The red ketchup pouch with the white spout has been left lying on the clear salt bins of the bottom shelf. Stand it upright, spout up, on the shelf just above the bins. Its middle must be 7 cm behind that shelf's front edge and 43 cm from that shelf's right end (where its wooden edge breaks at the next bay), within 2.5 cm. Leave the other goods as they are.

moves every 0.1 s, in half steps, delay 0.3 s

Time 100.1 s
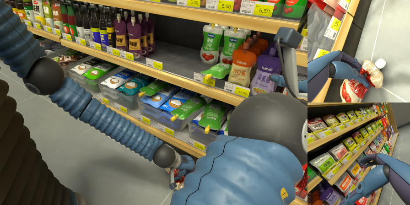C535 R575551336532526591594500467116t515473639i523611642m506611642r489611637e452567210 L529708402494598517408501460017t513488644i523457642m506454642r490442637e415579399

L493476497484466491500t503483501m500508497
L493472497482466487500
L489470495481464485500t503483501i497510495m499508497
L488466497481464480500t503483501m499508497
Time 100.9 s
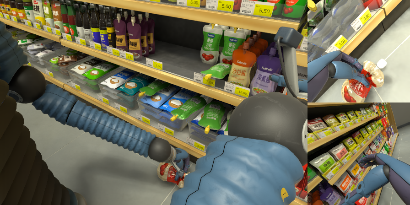C535 R575551336532525591594500467116t515473639i523611642m506611642r489611637e452566210 L527699400511599492437501423013t513486644i523459642m506456643r490443637e400583393

L482470496485468471500
L481472498486470469500
L483474499486470467500e460504473
L482474501489470466500e466502493
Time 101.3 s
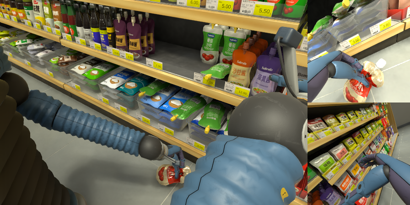C535 R575551336532525591594500467116t515473639i523611642m506611642r489611637e452566210 L525693399533593485458501409013t512485644i523459642m506456643r490443637e388586387

L482476501491470467500e471500506
L483478499492470465500r500501500e478500514
L486478498494470464500t503483501e488500521
L485482500495470463500r500501500e497500516
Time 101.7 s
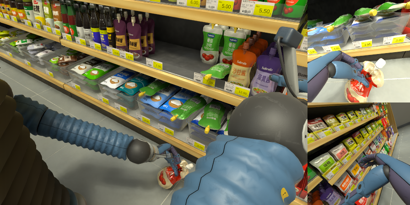C535 R575551336532525591594500467116t515473639i523611642m506611642r489611637e452566210 L522687399557581488479500402011t512484645i523460642m506457643r490443637e379586384

L485484500498472462500e502500495
L487486500500472462500r500501500e511502481
L488488501501472463500
L490492502502472461500r500501500
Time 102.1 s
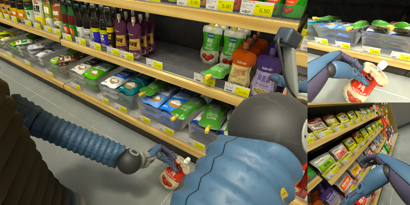C535 R575551336532526591594500467116t515473639i523611642m506611642r489611637e452566210 L520683399578563500500501400009t512483645i523460641m506457643r490444637e377586386

L491492500504472462500
L496492500507476466500r500501500
L496494500506480472500
L497494501503486479500r500501500
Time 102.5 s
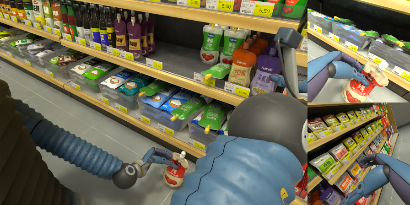C535 R575551336532526591594500467116t515473639i523611642m506611642r489611637e452566210 L519680401590539519520500402009t512483645i523460641m506457643r490445637e383586381

L497496501501492487500
L500496500501496494500
Lr500501500
hold
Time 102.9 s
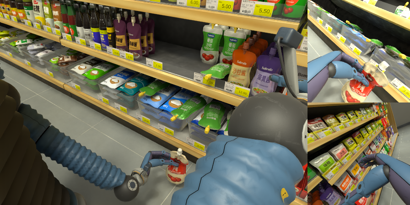C535 R575551336532525591594500467116t515473639i523611642m506611642r489611637e452566210 L518679401593524529530500405009t512483645i523460641m506457643r490446637e390586377

hold
Lr500501500
hold
hold
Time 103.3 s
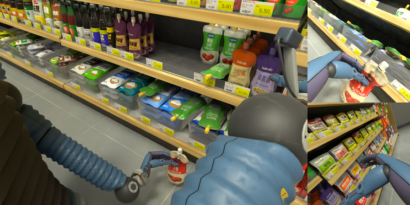C535 R575551336532525591594500467116t515473639i523611642m506611642r489611637e452566210 L518679401593523530531500405009t512483645i523460641m506457643r490447637e391586377

Lr500501500
hold
hold
Lr500501500
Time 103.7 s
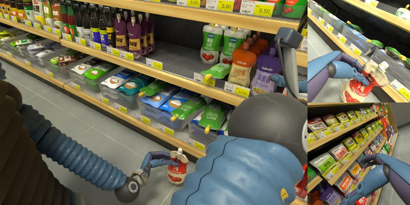C535 R575551336532525591594500467116t515473639i523611642m506611642r489611637e452566210 L518679401592523530531500405009t512483645i523460641m506457643r490448637e391586377

hold
hold
Lr500501500
hold
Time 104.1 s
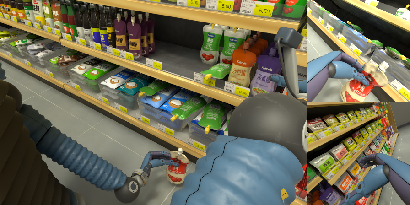C535 R575551336532525591594500467116t515473639i523611642m506611642r489611637e452566210 L518679401592524530531500405009t512483645i523460641m506457643r490449637e391586377

hold
Lr500501499
hold
hold
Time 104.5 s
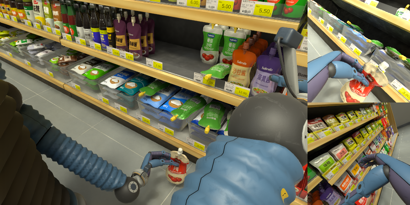C535 R575551336532525591594500467116t515473639i523611642m506611642r489611637e452566210 L518679401592524530531500405009t512483645i523460641m506457643r490450637e391586377

hold
hold
hold
hold
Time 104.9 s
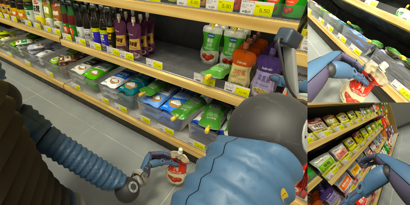C535 R575551336532525591594500467116t515473639i523611642m506611642r489611637e452566210 L518679401592524530531500405009t512483645i523460641m506457643r490450636e391586377

hold
hold
hold
hold
hold
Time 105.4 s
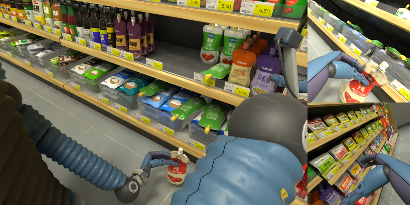C535 R575551336532525591594500467116t515473639i523611642m506611642r489611637e452566210 L518679401592524530531500405009t512483645i523460641m506457643r490450636e391586377

hold
hold
hold
hold
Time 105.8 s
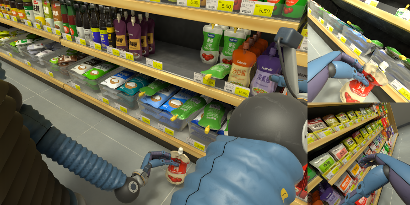C535 R575551336532525591594500467116t515473639i523611642m506611642r489611637e452566210 L518679401592524530531500405009t512483645i523460641m506457643r490450636e391586377

hold
hold
hold
hold
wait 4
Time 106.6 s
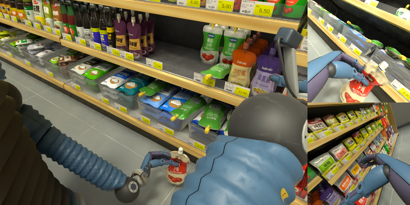C535 R575551336532525591594500467116t515473639i523611642m506611642r489611637e452566210 L518679401592524530531500405009t512482645i523461641m506457643r490450636e391586377

hold
hold
hold
hold
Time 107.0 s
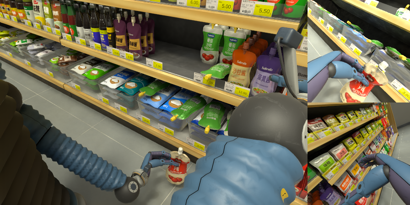C535 R575551336532525591594500467116t515473639i523611642m506611642r489611637e452566210 L518679401592524530531500405008t512482645i523461641m506457643r490450636e391586377

hold
hold
hold
hold
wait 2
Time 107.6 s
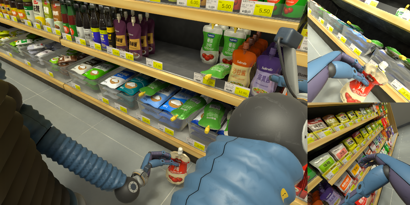C535 R575551336532525591594500467116t515473639i523611642m506611642r489611637e452566210 L518679401592524530531500405008t512482645i522461641m506457643r490450636e391586377

hold
hold
hold
hold
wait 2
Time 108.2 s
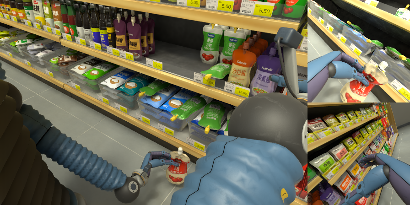C535 R575551336532525591594500467116t515473639i523611642m506611642r489611637e452566210 L518679401592524530531500405008t512482645i522461641m506457643r490450636e391586377

hold
hold
hold
hold
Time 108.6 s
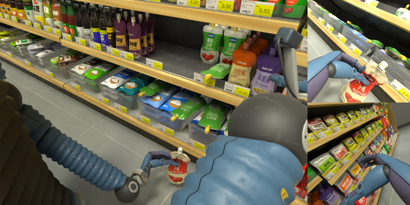C535 R575551336532525591594500467116t515473639i523611642m506611642r489611637e452566210 L518679401592524530531500405008t512482645i522462641m506457643r490450636e391586377

hold
hold
hold
hold
hold
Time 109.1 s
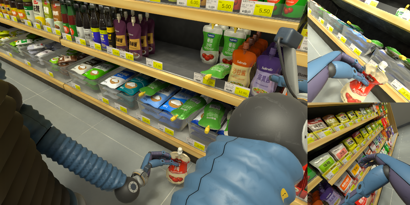C535 R575551336532525591594500467116t515473639i523611642m506611642r489611637e452566210 L518679401592524530531500405008t512482645i522462641m506457643r490450636e391586377

hold
hold
hold
hold
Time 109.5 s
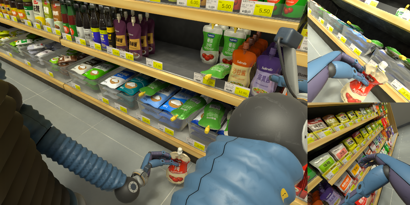C535 R575551336532525591594500467116t515473639i523611642m506611642r489611637e452566210 L518679401592524530531500405008t512482645i522462640m506457643r490450636e391586377

hold
hold
hold
hold
hold
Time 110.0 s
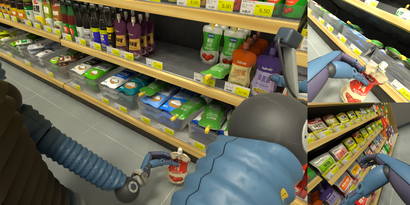C535 R575551336532525591594500467116t515473639i523611642m506611642r489611637e452566210 L518679401592524530531500405008t512482645i522462640m506457643r490450636e391586377

hold
hold
hold
hold
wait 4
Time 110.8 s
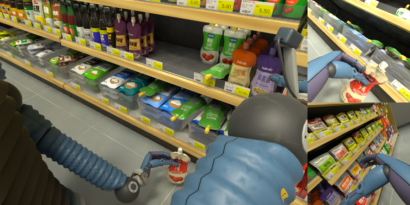C535 R575551336532525591594500467116t515473639i523611642m506611642r489611637e452566210 L518679401592524530531500405007t512482645i522462641m506457643r490450636e391586377

hold
hold
hold
hold
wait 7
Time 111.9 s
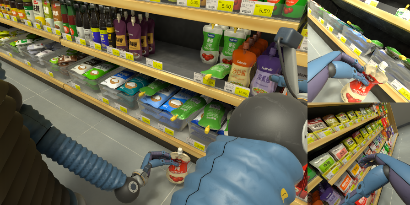C535 R575551336532525591594500467116t515473639i523611642m506611642r489611637e452566210 L518679401592524530531500405007t512481645i522462640m506457643r490450636e391586377

hold
hold
hold
hold
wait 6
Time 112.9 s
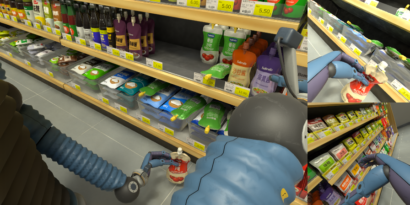C535 R575551336532525591594500467116t515473639i523611642m506611642r489611637e452566210 L518679401592524530531500405007t512481645i522462640m506457643r490450636e391586377

hold
hold
hold
hold
hold
